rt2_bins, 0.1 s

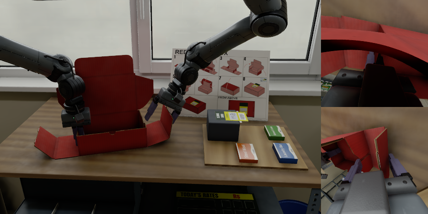R 348 -173 61, -3 52 -86, 5 -85 -52, 81. L 331 118 16, 0 0 -100, 7 -100 0, 7. Base. Camera -638 -26 561, 90 -14 -41, -16 -99 -1

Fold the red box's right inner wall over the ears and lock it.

0 128 133 136 134 129 129 40 128 128 128 128 128 128 255 128 128 128
